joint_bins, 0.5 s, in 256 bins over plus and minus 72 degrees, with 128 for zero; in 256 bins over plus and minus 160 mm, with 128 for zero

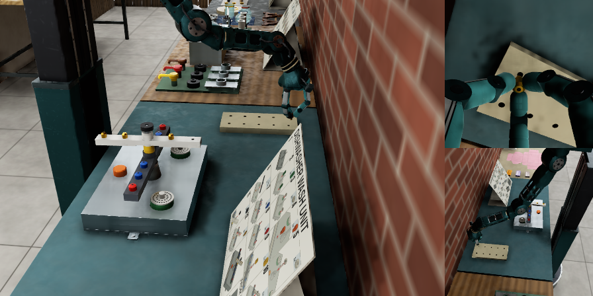R joints -28 26 54 -23 -45 -143, 531 202 871, 0 -1 -100, -100 -4 0, 9, tips 0 -13 152, 11 7 152, -11 6 152. Torso joints 840. Base. Camera 544 -1183 1504, -15 86 -49, 99 17 0

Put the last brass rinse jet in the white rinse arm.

148 116 170 135 101 115 0 128 131 126 125 127 126 131 127 127 128 128 128 128
